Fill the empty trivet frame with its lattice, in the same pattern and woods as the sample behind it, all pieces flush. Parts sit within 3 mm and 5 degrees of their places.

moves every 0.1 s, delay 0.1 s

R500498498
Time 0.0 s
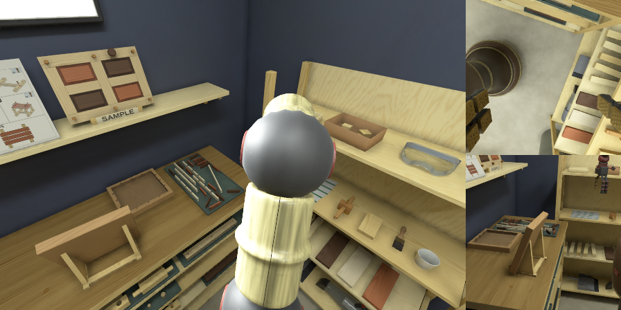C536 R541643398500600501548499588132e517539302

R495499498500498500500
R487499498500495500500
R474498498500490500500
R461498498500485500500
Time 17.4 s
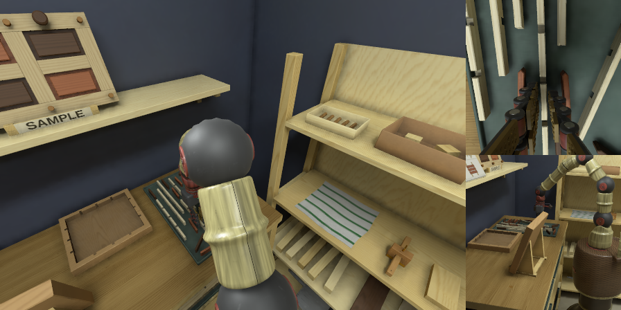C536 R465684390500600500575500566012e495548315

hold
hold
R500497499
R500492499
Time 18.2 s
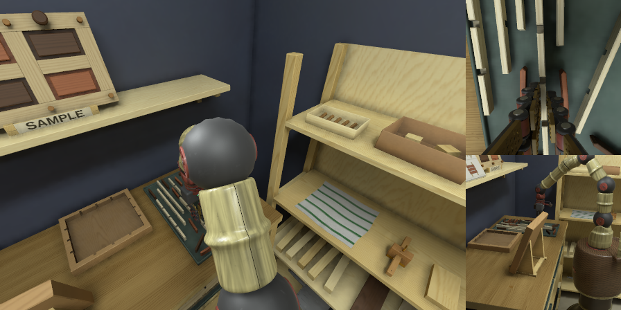C536 R465679390500600500575500566007e496547312

R488485499500494500500
R473489499500487500500
R459493499500480501500
R447496498500474501500
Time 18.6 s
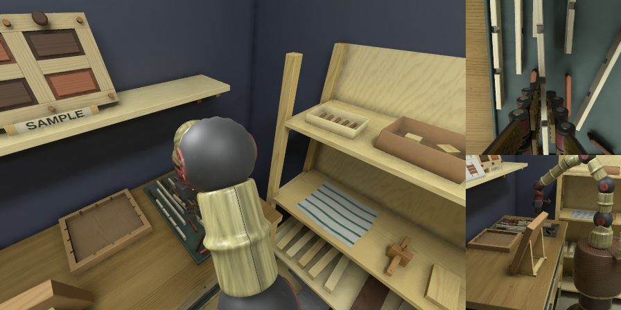C536 R459673390500600500568500574007e494546311

R440498498501470501500
R436498498501469501500
R436498498500468502500
R436498499500468502500
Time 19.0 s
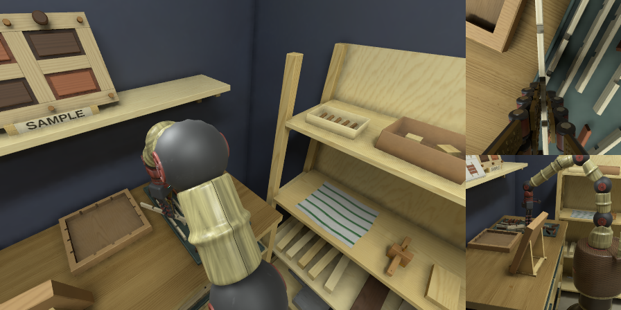C536 R431672389501600501526499597007e481550316

R436499499500468502500
R435499498500468502500
R436499498499469502500
R439498499500470502500
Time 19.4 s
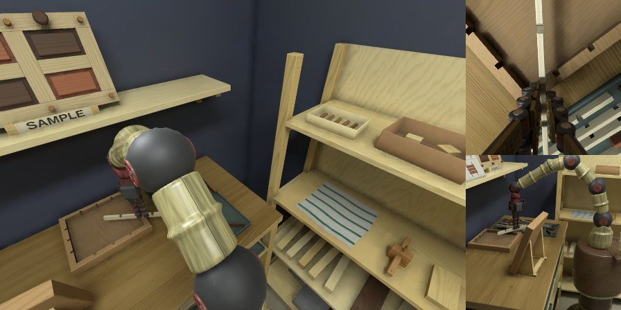C536 R406673389500600500484500599007e470556320

R444499499500472502500
R453498499500476502500
R463499499500481501500
R475500499500487501500
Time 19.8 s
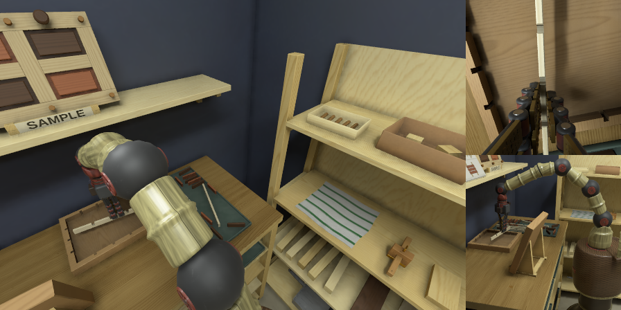C536 R383673389499600499446501584007e457565324

R484501499500492502500
R493499500500496502500
hold
hold
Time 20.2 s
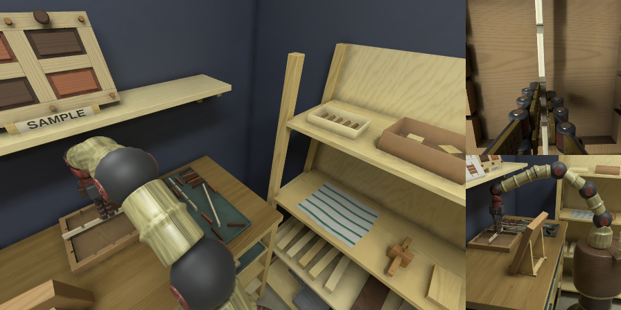C536 R374673388498600498434500575007e452569325

hold
hold
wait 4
R501500500
R501502500
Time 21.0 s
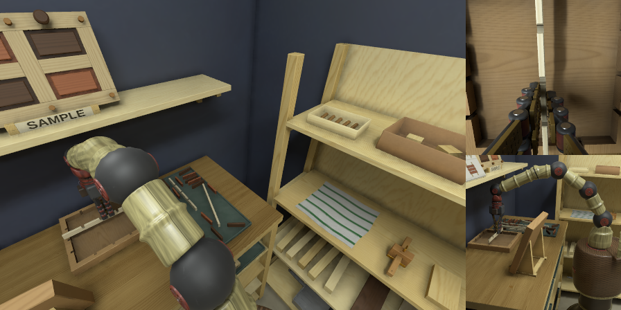C536 R374673389498600498434500575007e452569326

R501503501
R501503501
R501503500
R502501498
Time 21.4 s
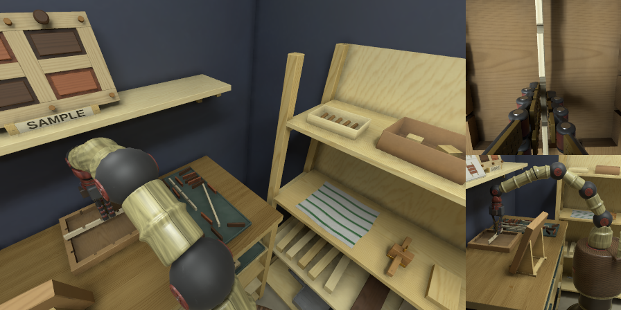C536 R374675389498600498434500575007e451570326

R503501497499500501500
R504500498
R504499499
R503499500500500499500
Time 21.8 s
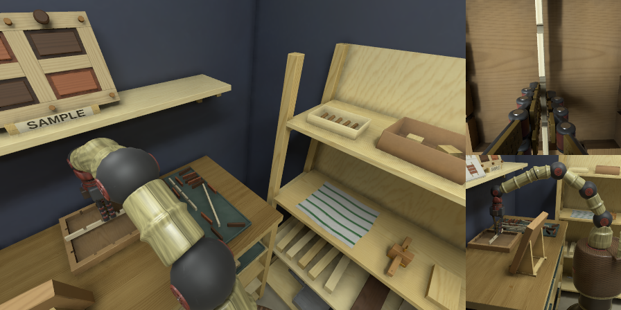C536 R375676389497600498434500575007e452569326

R503500501
R502500502501501499500
R501500502501502499500
hold
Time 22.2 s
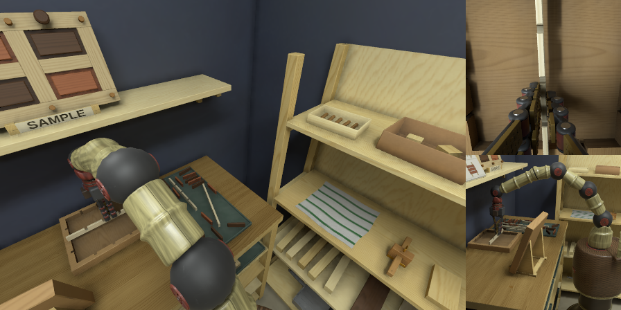C536 R375677390498600498434500575007e452570327

R501501501502501498500
R502500500502500499500
R503499499501498500500
R503499499
